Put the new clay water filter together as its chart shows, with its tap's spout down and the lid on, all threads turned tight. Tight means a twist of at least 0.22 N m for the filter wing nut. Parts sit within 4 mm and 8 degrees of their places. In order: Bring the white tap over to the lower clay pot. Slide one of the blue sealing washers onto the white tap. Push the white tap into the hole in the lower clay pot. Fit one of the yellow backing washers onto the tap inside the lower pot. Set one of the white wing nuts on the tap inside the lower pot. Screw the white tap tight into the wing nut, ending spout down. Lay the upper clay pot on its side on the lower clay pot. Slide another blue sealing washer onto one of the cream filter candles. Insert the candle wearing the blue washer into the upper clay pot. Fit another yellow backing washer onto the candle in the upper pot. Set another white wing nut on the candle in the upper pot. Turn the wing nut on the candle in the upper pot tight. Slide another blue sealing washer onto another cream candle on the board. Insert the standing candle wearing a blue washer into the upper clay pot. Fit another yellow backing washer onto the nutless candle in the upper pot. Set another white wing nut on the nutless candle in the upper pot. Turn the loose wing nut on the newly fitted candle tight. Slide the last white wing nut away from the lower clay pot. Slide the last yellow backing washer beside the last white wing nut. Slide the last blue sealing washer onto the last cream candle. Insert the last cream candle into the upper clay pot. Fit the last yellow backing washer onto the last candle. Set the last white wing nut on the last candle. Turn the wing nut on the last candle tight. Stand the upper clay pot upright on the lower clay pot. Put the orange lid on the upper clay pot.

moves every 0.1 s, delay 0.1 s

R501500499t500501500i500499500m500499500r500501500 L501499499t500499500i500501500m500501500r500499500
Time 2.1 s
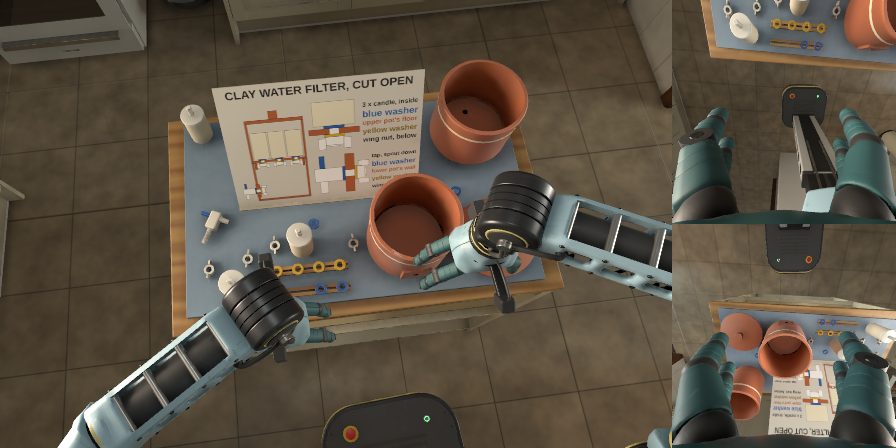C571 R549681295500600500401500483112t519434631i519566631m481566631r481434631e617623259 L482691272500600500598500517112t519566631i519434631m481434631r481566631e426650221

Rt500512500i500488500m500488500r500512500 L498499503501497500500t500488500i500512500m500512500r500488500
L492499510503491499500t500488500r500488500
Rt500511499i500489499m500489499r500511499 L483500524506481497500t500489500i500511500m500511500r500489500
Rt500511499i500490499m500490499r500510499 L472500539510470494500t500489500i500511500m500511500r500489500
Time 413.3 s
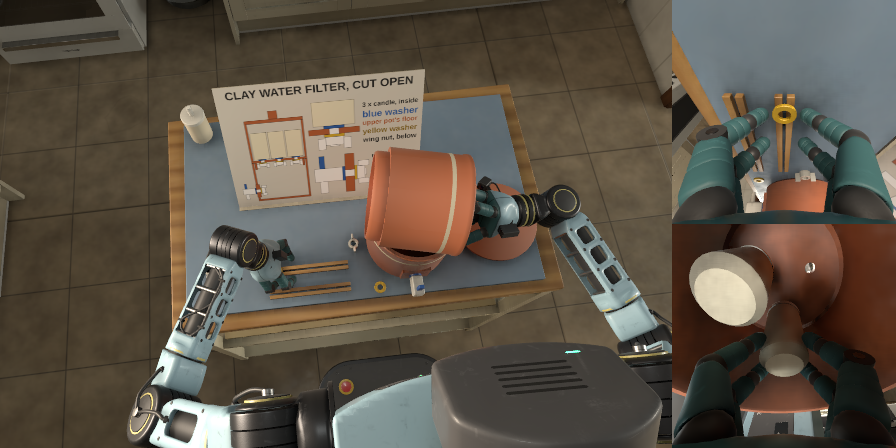C571 R549714323402487485494592461035t519475631i519526631m481524631r481476631e636722263 L472772315531595503490500599032t519524631i519476631m481476631r481524631e433715241

R495499500
R495499499
R496499499
Rt499517495i501472489m501472489r501527489
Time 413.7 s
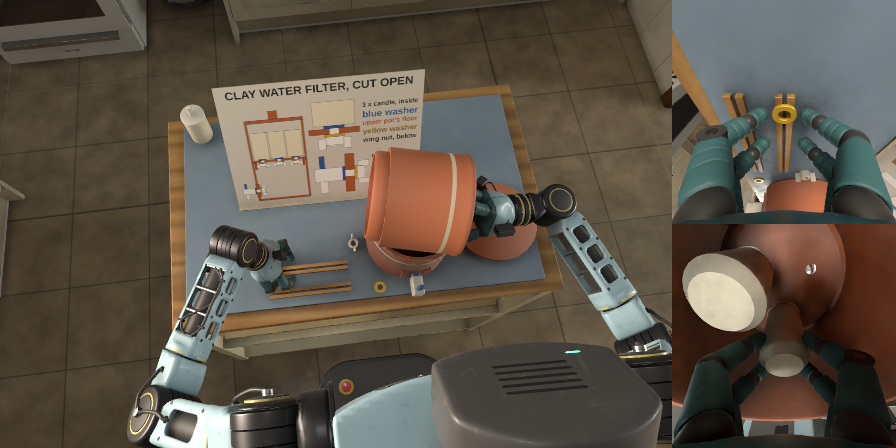C571 R547714324402487485494592461035t519475631i519526631m481524631r481476631e635722263 L472772315531595503490500599032t519524631i519476631m481476631r481524631e433715241

Rt500520494i501469487m501469487r501530487
Rt500522492i501465484m501466484r501533484
Rt499523492i501464483m501464483r501535483
R499499499i501464483m501464483r501535483
Ri501464483m501464483r501534483
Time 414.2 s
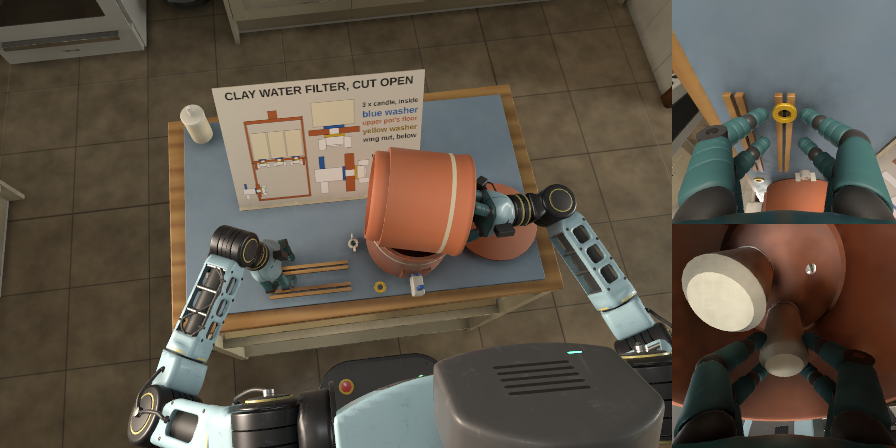C571 R547714324402487485494592461034t519475630i519526631m481524631r481476631e635722264 L472772315531595503490500599032t519524631i519476631m481476631r481524631e433715241

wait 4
Lt500495500i500505500m500505500r500495500
hold
Lt500495500i500505500m500505500r500495500
Lt500495500i500505500m500505500r500495500
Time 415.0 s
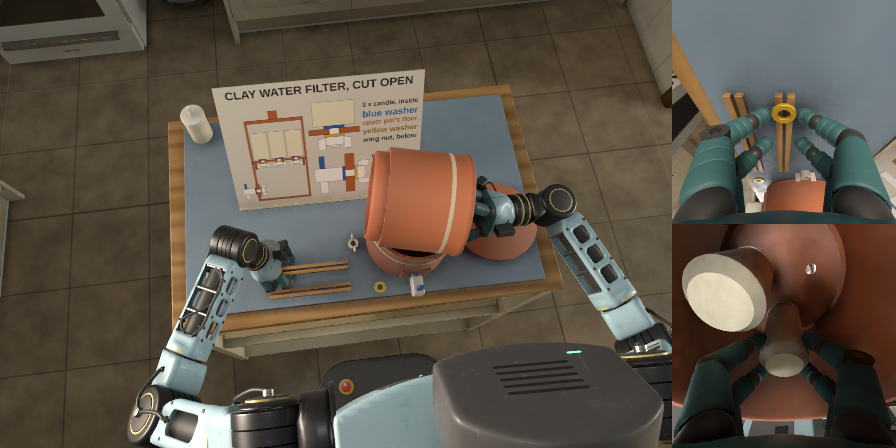C571 R547714324402487485494592461034t519475630i519526631m481524631r481476630e635722264 L472772315531595503490500599025t519520631i519480631m481480631r481521631e433715241

Lt500501500i500501500m500505500r500495500
Lt500501500m500505500r500495500
Li500500499m500505500r500495500
Lm500505500r500495500
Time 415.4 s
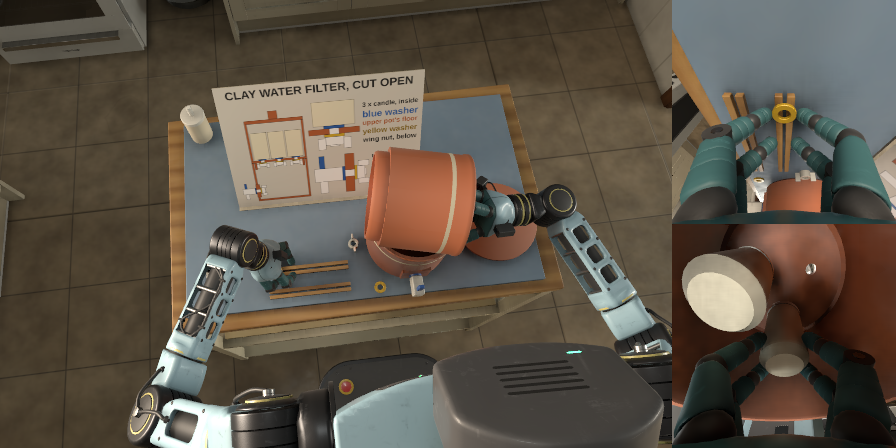C571 R547714324402487485494592461034t519475630i519526631m481524631r481476630e635722264 L472772315531595503490500599025t519521631i519480632m481486631r481515631e433715241

Lm500505500r500495500
Lm500505500r500495500
Lm500505500r500495500
Lm500505500r500495500
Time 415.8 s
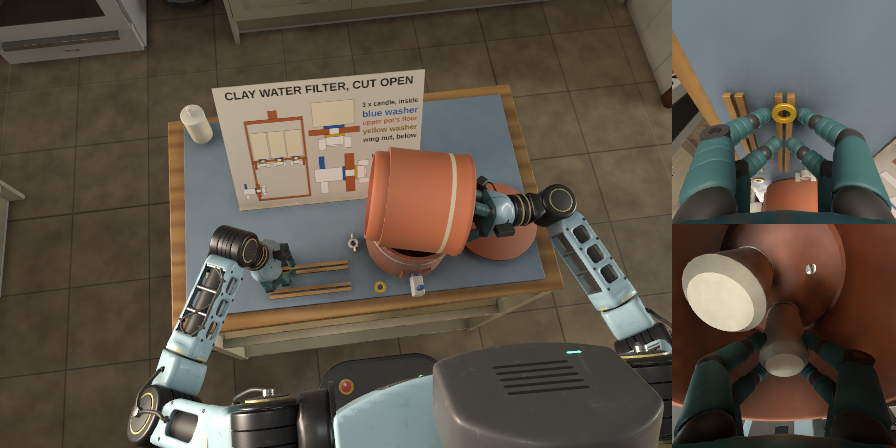C571 R547714324402487485494592461034t519475630i519526631m481524631r481476630e635722264 L472772315531595503490500599025t519521631i519479631m481491631r481509631e433715241

Lt500499500m500502500r500497500
Lt500494498i500508498m500508496r500493497
Lt500489496i500516495m500515492r500486493
Lt500486495i500520492m500519489r500482490
L500499499
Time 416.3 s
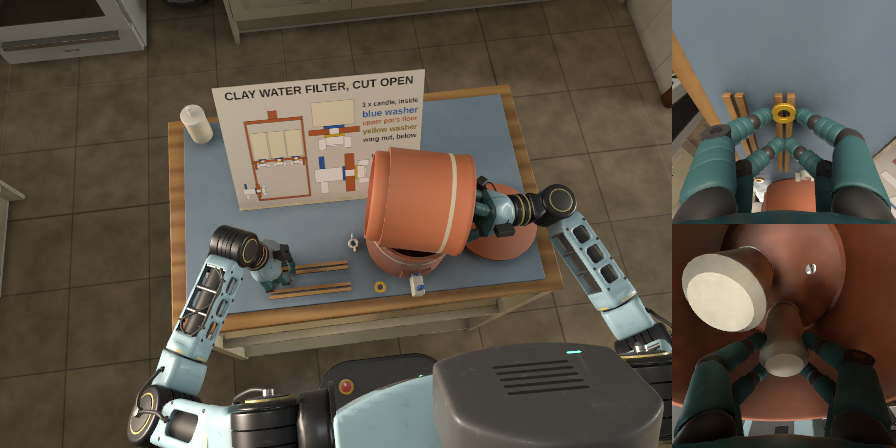C571 R547714324402487485494592461034t519475630i519526631m481524631r481476630e635722264 L472772315531595503490500599021t519518631i519481631m481495631r481506631e433715241

L500498499t500491497i500516494m500515492r500485492
L500494499i500506498m500514493r500486493
L500489500500499499500
L503480501498494496500t500496499i500507497m500516492r500485492
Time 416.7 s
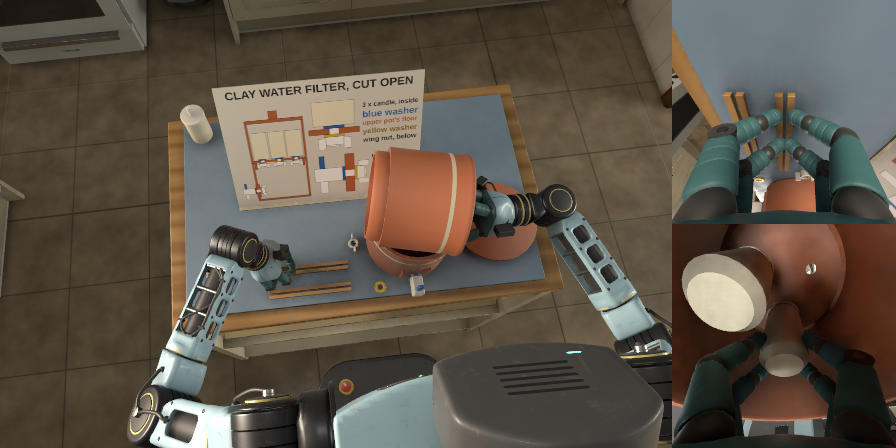C571 R547714324402487485494592461034t519475630i519526631m481524631r481476630e635722264 L472771315531595503490500599004t519511628i519491628m481495630r481506630e433715241

L507472503496486491500t500496500i500506498m500517492r500483492
L513466506492477485500t500496499i500506498m500520490r500481490
L514468508491474483500t500502504i500495505m500501501r500498501
L510478506493481487500t500501503i500496504m500501500
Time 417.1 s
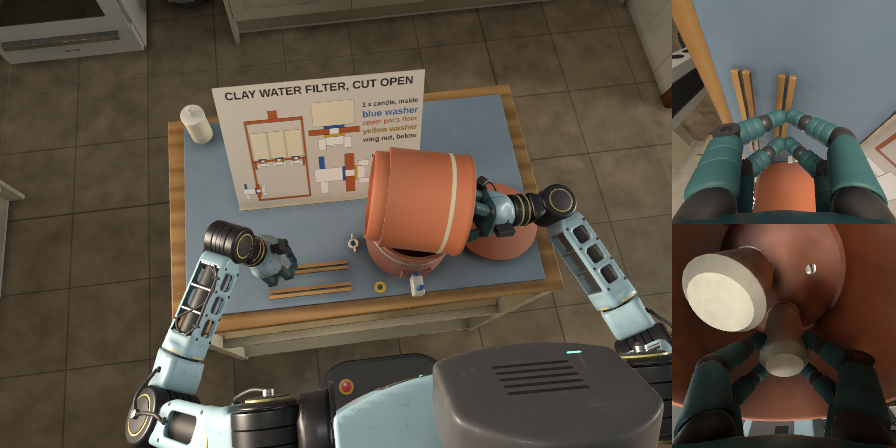C571 R547714324402487485494592461034t519475630i519526631m481524631r481476630e635722264 L474764317537593504478505597000t519508628i519495626m481495631r481506631e433714241

L505489503496490493500t500500502i500498504
Ri501464483m501464483r501534483 L502496500t500496500i500502501m500502499r500497499
Lt500495500i500504501
Ri501464483m501464483r501534483 Lt500498499i500503499m500506497r500493497
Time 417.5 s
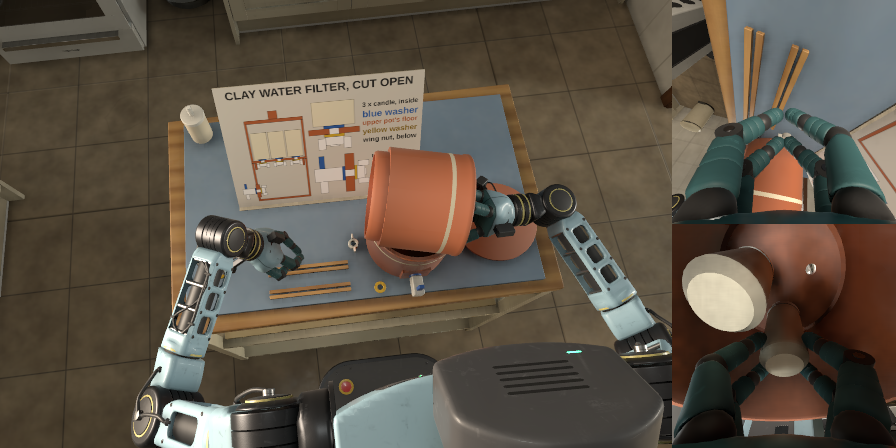C571 R547714324402487485494592461034t519475630i519526631m481524631r481476630e635722264 L477758318546588505463514592000t519508631i519492631m481493632r481507632e434716241

R500499499i501464483m501464483r501534483 Lt500495497i500509495m500512494r500488494
Ri501464483m501464483r501534483 L498499499502497502500t500498498i500506497m500508496r500492496
Rt499522492i501465483m501465483r501534483 L496499498505492504500t500506500i500495499m500497498r500503498
Rt499516496i501473490m501474490r501525490 L493498497512484508500t500514501i500486501m500486500r500514500
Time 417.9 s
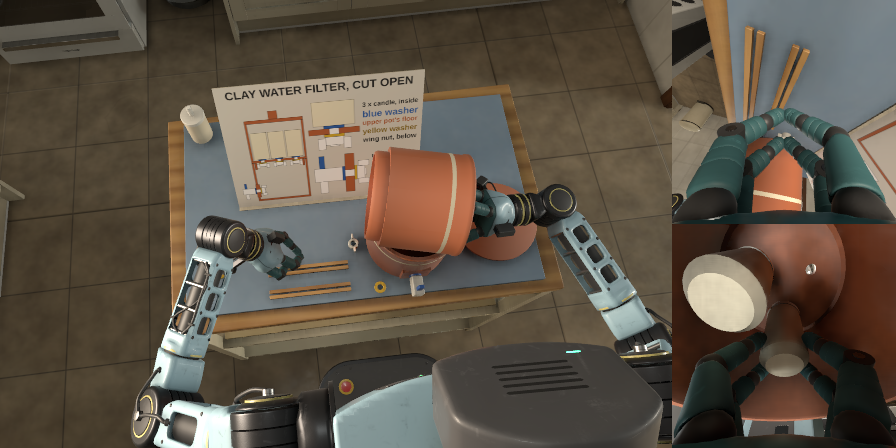C571 R547714324402487485494592461034t519475630i519526631m481524631r481476630e635722263 L477758318546589506462513591000t519507630i519494630m481494631r481506632e434716241

Ri501474490m501474490r501525490 L489498495519476512500t500514501i500485501m500484500r500516500
Ri501474490m501474490r501525490 L487497493527470514500m500488500e505497438
Rt499516495i501474490m501474490r501525490 L485496493533467514500i500494500m500494500e519501428
Rt499517495i501473490m501473490r501526490 L484496493539469513500e537505420
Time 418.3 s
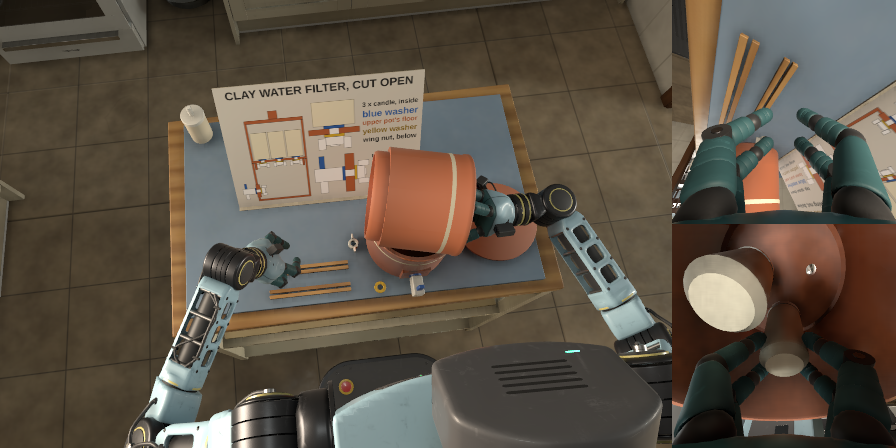C571 R547714324402487485494592461035t519475631i519526631m481524631r481476631e635722263 L473758318529589535439489579025t519521631i519480631m481480631r481521631e433714229

Rt499518494i501471488m501472488r501527488 L483496494544473512500e557506417
Rt499516495i501474490m501474490r501525490 L481496494548479511500
Ri501474490m501474490r501525490 L480497493550487510500
Ri501474490m501474490r501525490 L480499492550497510500
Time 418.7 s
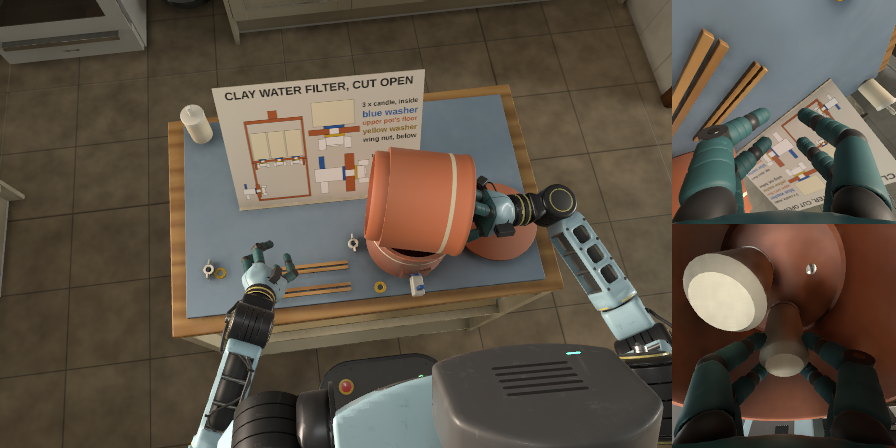C571 R547714324402487485494592461035t519475631i519526631m481524631r481476631e635722264 L467756318504563577424452543028t519522631i519478631m481478631r481522631e446716204

R499500499i501474490m501474490r501525490 L481500491549508510500
Ri501474490m501474490r501525490 L481501492544519509500
Ri501474490m501474490r501525490 L480501493537530509500
Ri501474490m501474490r501525490 L478501494526538510500
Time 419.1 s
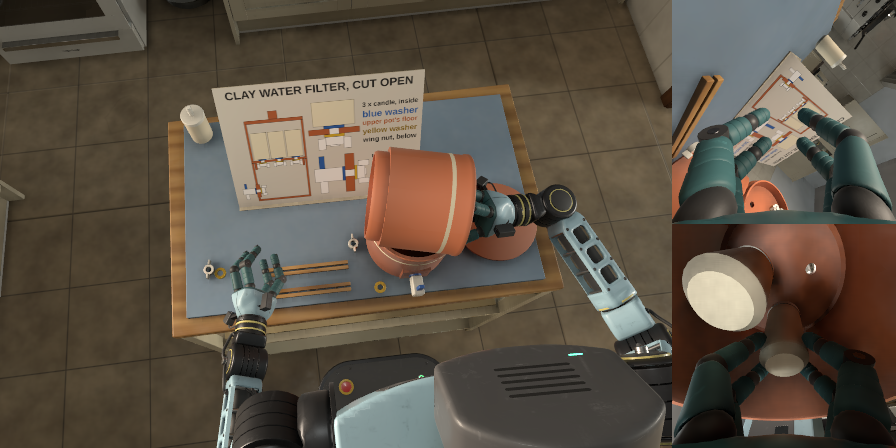C571 R547714324402487485494592461035t519475631i519526631m481524631r481476631e635722264 L461755317508517598432429518028t519522631i519478631m481478631r481522631e460715193

Ri501474490m501474490r501525490 L476501496515544512500
Rt499517495i501473490m501473490r501526490 L475502497502546515500
Rt499519494i501469487m501470487r501529487 L476504499490545518500
Rt499522492i501466484m501466484r501533484 L477505500479541521500
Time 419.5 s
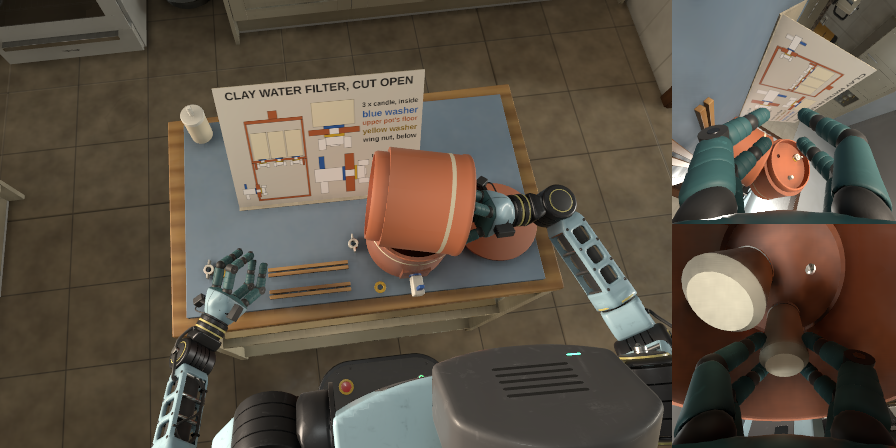C571 R547714324402487485494592461035t519475631i519526631m481524631r481476631e635722264 L456755316551506586454417533028t519522631i519478631m481478631r481522631e438709204

Rt499523491i501464483m501464483r501535483 L478506501471535524500
Ri501464483m501465483r501535483 L479506501465528527500
Ri501464483m501464483r501534483 L479505500461522529500
Ri501464483m501464483r501534483 L479505499458515531500
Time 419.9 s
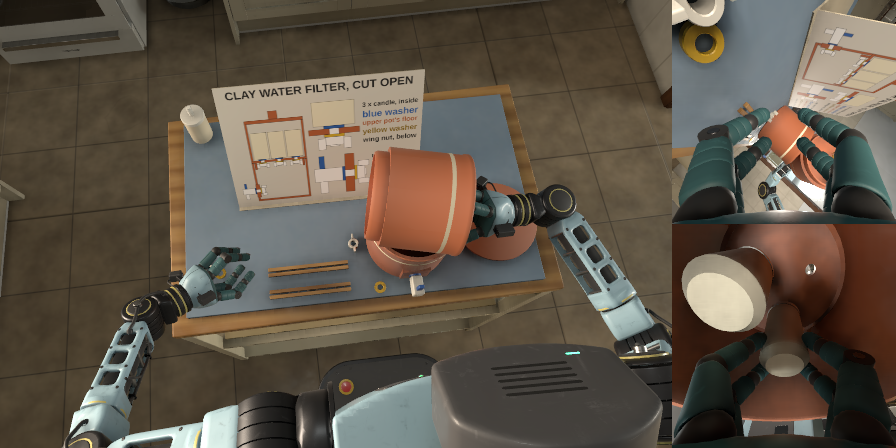C571 R547714324402487485494592461034t519475630i519526631m481524631r481477630e635722263 L451759315573543553494427568028t519522631i519478631m481478631r481523631e418690224

Ri501464483m501464483r501534483 L479505498458508533500
Ri501464483m501464483r501534483 L479506499459502535500
Ri501464483m501464483r501534483 L480506501461497535500
Ri501464483m501464483r501534483 L483505503468495532500
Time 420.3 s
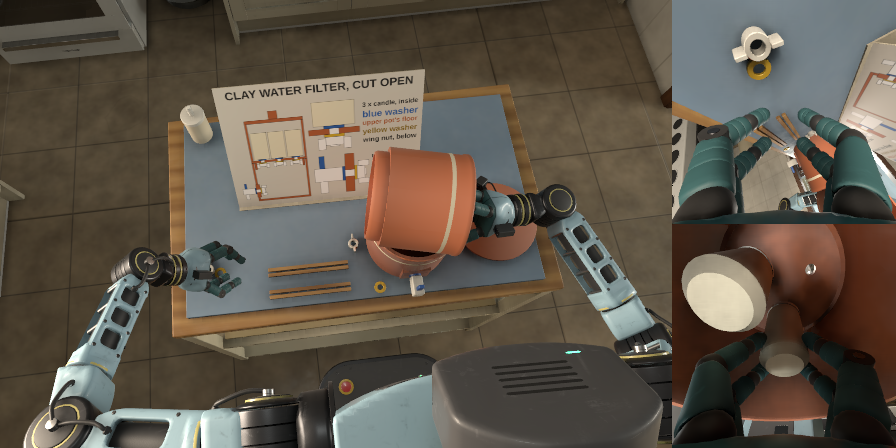C571 R547714324402487485494592461034t519475630i519526631m481524631r481477630e635722263 L445762313556582516522468592028t519522631i519478631m481478631r481523631e414681235

Ri501464483m501464483r501534483 L488503503476495525500
Ri501464483m501464483r501534483 L493501503486496517500
Ri501464483m501464483r501534483 L497500501493498509500
Ri501464483m501464483r501534483
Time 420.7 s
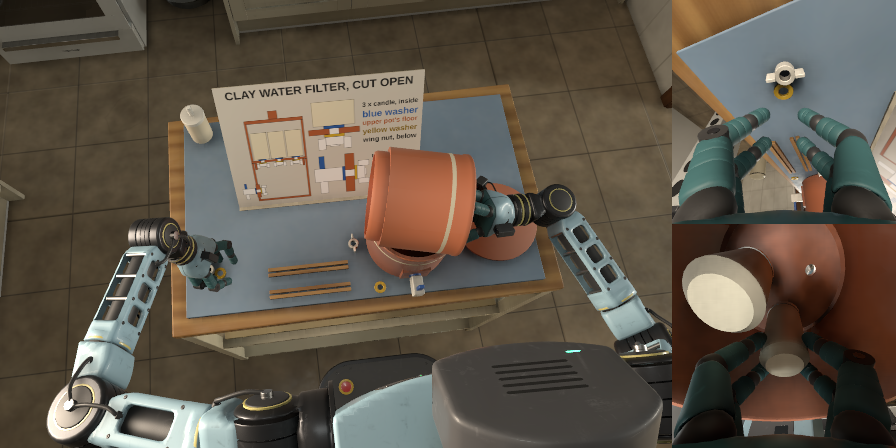C571 R547714324402487485494592461034t519475630i519526631m481524631r481477630e635722263 L440763314532595495521498598028t519522631i519478631m481478631r481523631e417689243

Ri501464483m501464483r501534483
Ri501464483m501464483r501534483
Ri501464483m501464483r501534483
Ri501464483m501464483r501534483
Ri501464483m501464483r501534483
Ri501464483m501464483r501534483 L501500499
Ri501464483m501464483r501534483
Ri501464483m501464483r501534483
Ri501464483m501464483r501534483 L501500499
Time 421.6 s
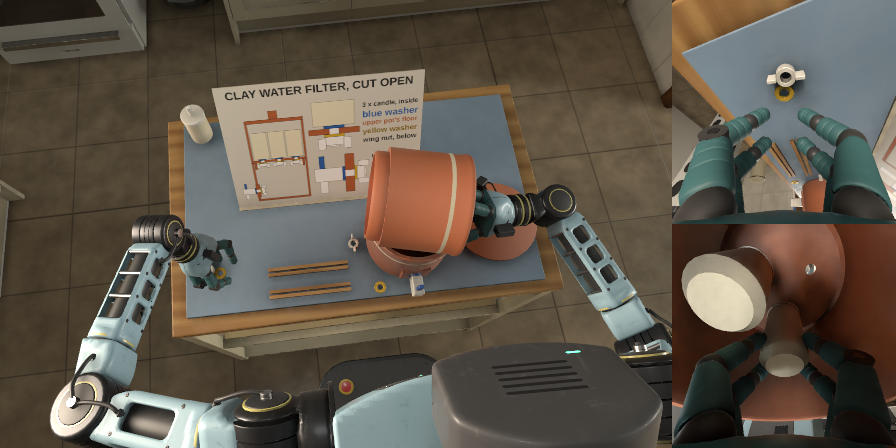C571 R547714324402487485494592461034t519475630i519526631m481524631r481477630e635722263 L440763314530595494521500598028t519522631i519478631m481478631r481523631e417690244

Ri501464483m501464483r501534483
Ri501464483m501464483r501534483
Ri501464483m501464483r501534483
Rt499522492i501464483m501464483r501534483 L500501499
Ri501464483m501464483r501534483 L500505499
Ri501464483m501464483r501534483 L500511499
Ri501464483m501464483r501534483 L500518499
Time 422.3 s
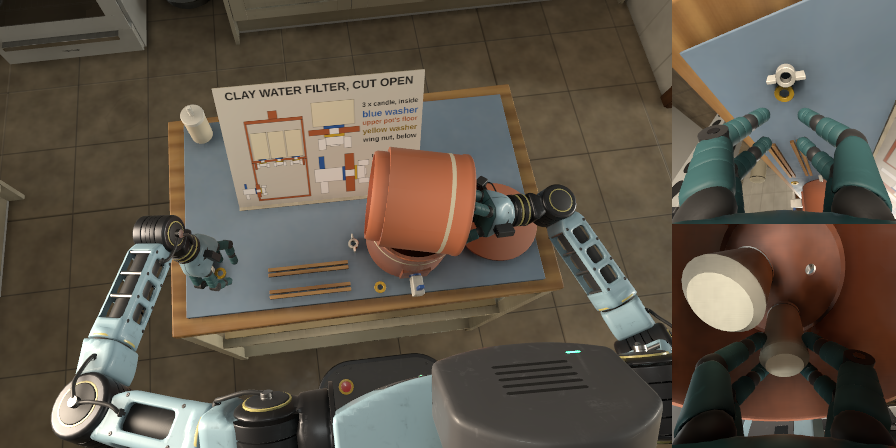C571 R547714324402487485494592461034t519475630i519526631m481524631r481477630e635722263 L440764314530595494521500598028t519522631i519478631m481478631r481523631e417690244

Ri501464483m501464483r501534483 L499522499
Ri501464483m501464483r501534483 L499520499500501500500
Ri501464483m501464483r501534483 L499515499
Ri501464483m501464483r501534483 L500509499
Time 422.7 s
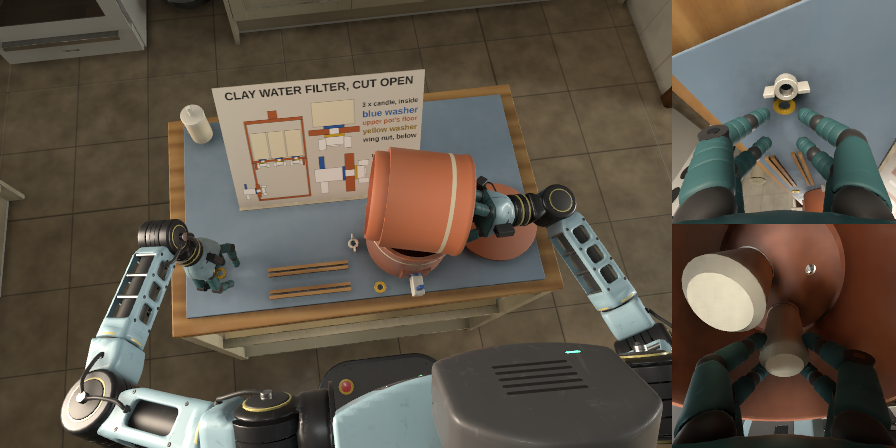C571 R547714324402487485494592461034t519475630i519526631m481524631r481477630e635722263 L440771314530595493521500598028t519522631i519478631m481478631r481523631e419693245

Ri501464483m501464483r501534483 L500504499500500500500
Ri501465483m502465483r501533483
Rt499515496i502473490m502474490r502525490
Ri502473490m502474490r502525490
Ri502473490m502474490r502525490 Lt500498500i500502500m500503500r500497500
Rt499516495i502473490m502474490r502525490 Lt500495500i500505500m500505500r500494500
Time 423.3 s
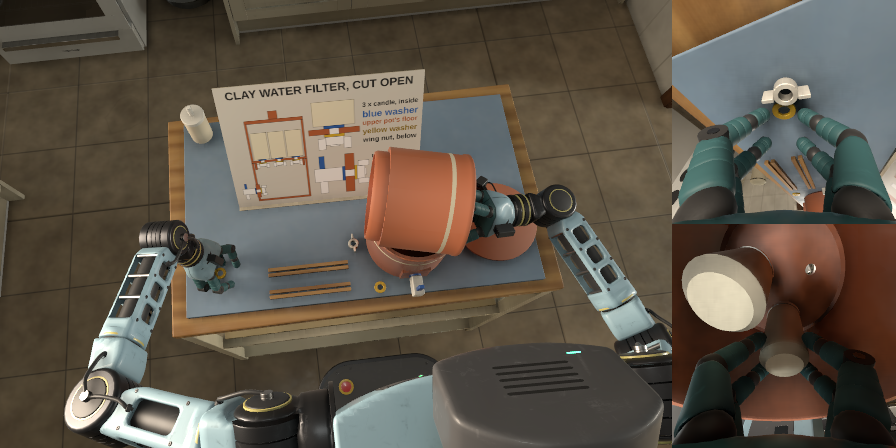C571 R547714324402487485494592461035t519475631i519526631m481524631r481476631e635722263 L440772314530595493522500598028t519522631i519478631m481478631r481523631e419694246

Ri502473490m502474490r502525490 Lm500505500
Ri502473490m502474490r502525490 Lt500495500i500505500m500505500r500494500
Ri502473490m502474490r502525490 Lt500495500i500505500m500505500r500494500
Ri502473490m502474490r502525490 Lt500495500i500505500m500505500r500494500
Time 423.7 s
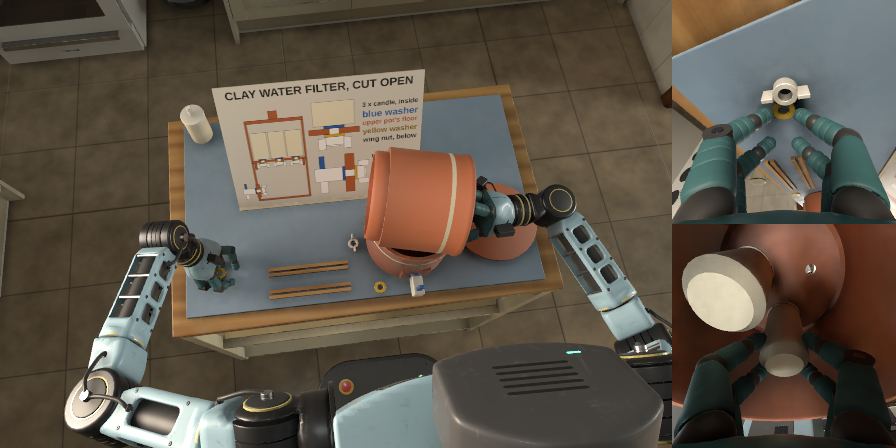C571 R547714324402487485494592461035t519475631i519526631m481524631r481476630e635722263 L440772314530595493522500598019t518517631i519482631m481484631r481516631e419694246

Ri502473490m502474490r502525490 Lt500494500i500505500m500505500r500494500
Ri502473490m502474490r502525490 Lt500499500i500501500m500505500r500494500
Ri502473490m502474490r502525490 Lm500505500r500494500
Ri502473490m502474490r502525490 Li500499500m500505500r500494500
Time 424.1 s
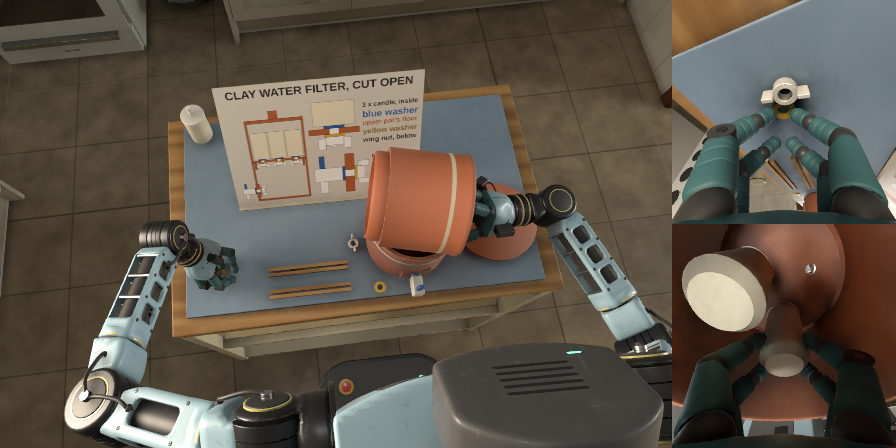C571 R547714324402487485494592461035t519475631i519526631m481524631r481476630e635722263 L440772314530595493522500598014t518514632i519484631m481490631r481509631e419694245

Ri502473490m502474490r502525490 Lm500505500
Ri502473490m502474490r502525490 Lt500495498i500507498m500506497r500494497
Ri502473490m502474490r502525490 Lt500490496i500515494m500513493r500487492
Ri502473490m502474490r502525490 Lt500485494i500521491m500519489r500481489
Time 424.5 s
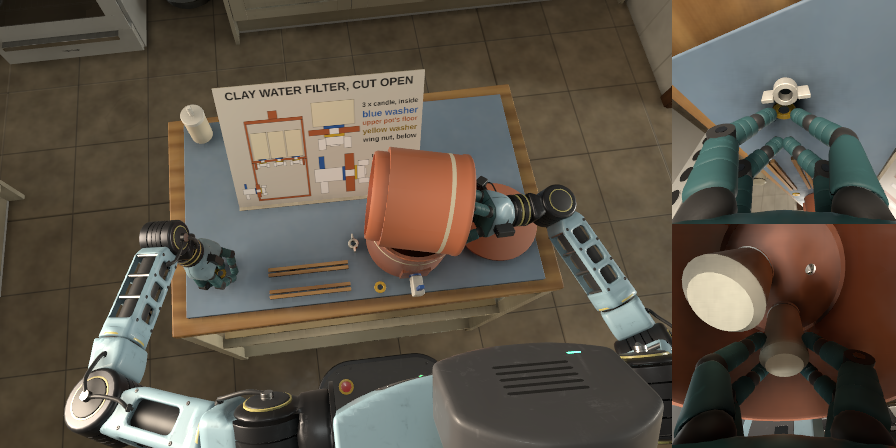C571 R547714324402487485494592461035t519475631i519526631m481524631r481476630e635722263 L440772314530595493522500598011t518513631i519486631m481493631r481505631e419694246

Ri502473490m502474490r502525490 Lm500518490
Ri502473490m502474490r502525490 Lt500488495
Ri502473490m502474490r502525490
Ri502473490m502474490r502525490
Ri502473490m502474490r502525490
Ri502473490m502474490r502525490
Ri502473490m502474490r502525490
Ri502473490m502474490r502525490
Ri502473490m502474490r502525490
Ri502473490m502474490r502525490
Ri502473490m502474490r502525490 L500500499
Ri502473490m502474490r502525490 L501498499
Ri502473490m502474490r502525490 L501495499
Rt499518494i502471488m502472489r502528488 L501493498t500489495i500517492m500516491r500483490
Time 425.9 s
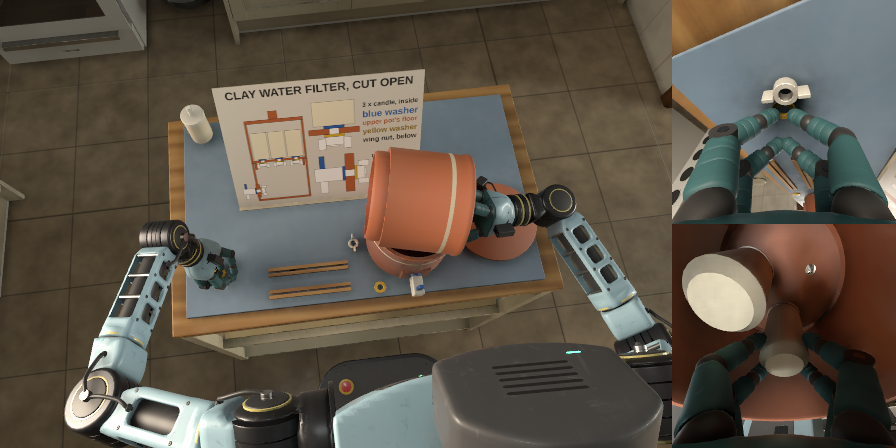C571 R547714324402487485494592461035t519475631i519526631m481524631r481476630e635722263 L440772314530595493522500598007t518511630i519488630m481494630r481505631e419694246

Rt499520493i502467486m502468486r502531486 L501490498t500493498i500511496m500511495r500489495
Rt499523491i502464483m502465483r502534483 L502488498t500496499i500507498m500507497r500492497
Ri502464482m502465483r502534482 L502486499
Ri502464483m502465484r502534483 L502486499i500507497r500492496
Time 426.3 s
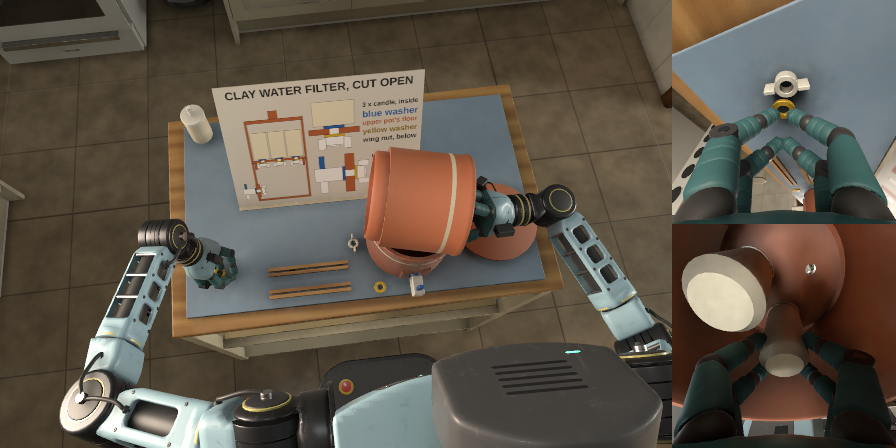C571 R547714324402487485494592461034t519475630i519526631m481524631r481477630e635722263 L441769314530595493522500598007t518511630i519488631m481494631r481505631e419693245

Ri502464483m502464483r502534483
Ri502464483m502464483r502534483
Ri502464483m502464483r502534483
Ri502464483m502464483r502534483
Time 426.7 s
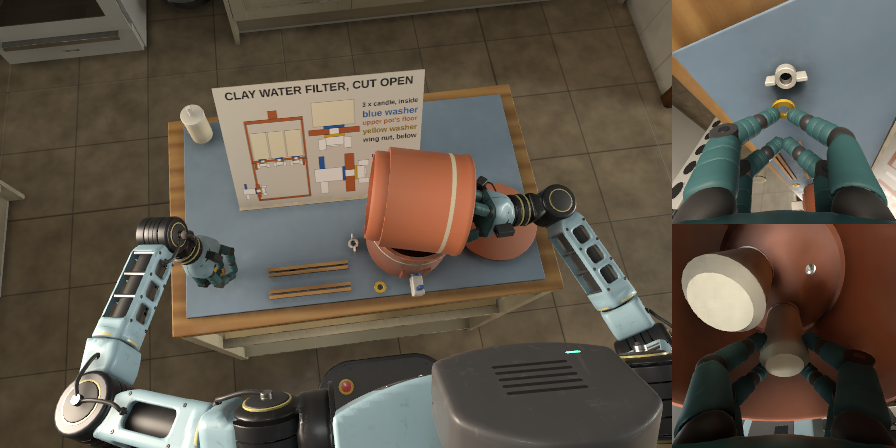C571 R547714324402487485494592461034t519476630i519526631m481524631r481477630e635722263 L441766314530595493522500598007t518511630i519488630m481493631r481505631e418691244

Ri502464483m502464483r502534483
Ri502464483m502464483r502534483 L501499499
Ri502464483m502464483r502534483 L504496500499496498500
Ri502464483m502464483r502534483 L508492502498491496500
Ri502464483m502464483r502534483 L517484505495482491500
Rt499522492i502464483m502464483r502534483 L527476508492472486500
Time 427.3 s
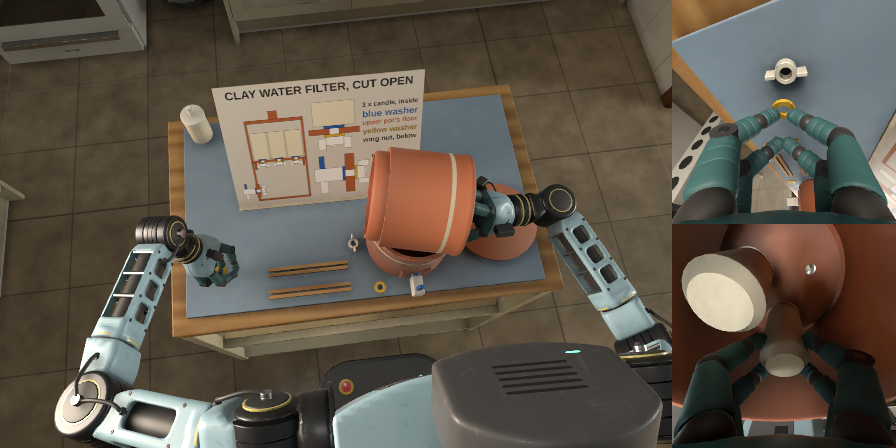C571 R547714324402487485494592461034t519476630i519526631m481524631r481477630e635722263 L443765314533594494516501599007t518511630i519488630m481493631r481505631e418691244

Ri502464483m502464483r502534483 L536469510489464482500
Ri502464483m502464483r502534483 L541464512485460478500t500495498i500509497m500509496r500490496
Ri502464483m502464483r502534483 L543462513482459476500t500494497i500511495m500511494r500489494
Ri502465483m502465484r502533484 L544461513478459474500t500492497i500513495m500513494r500487493
